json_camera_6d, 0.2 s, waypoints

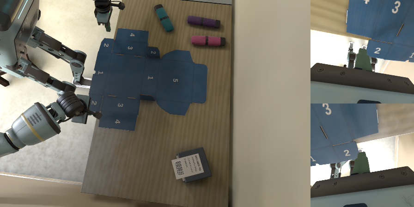R -296 41 970, 1 18 98, -13 98 -18, 0. L -239 -381 1110, -2 45 89, -12 89 -45, 0. Base. Camera 986, 0 -31 -95
{"right": {"position": [-0.296, 0.041, 0.970], "rotation": [0.992, 0.123, -0.038, -0.128, 0.975, -0.181], "gripper": 0.000}, "left": {"position": [-0.239, -0.381, 1.110], "rotation": [0.993, 0.115, -0.037, -0.119, 0.887, -0.445], "gripper": 0.000}, "base": [0.000, 0.000, 0.000]}

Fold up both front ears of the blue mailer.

{"right": {"position": [-0.296, 0.055, 1.002], "rotation": [0.993, 0.115, -0.035, -0.116, 0.992, -0.041], "gripper": 0.000}, "left": {"position": [-0.240, -0.368, 1.142], "rotation": [0.994, 0.108, -0.033, -0.107, 0.817, -0.567], "gripper": 0.000}, "base": [0.000, 0.000, 0.000]}
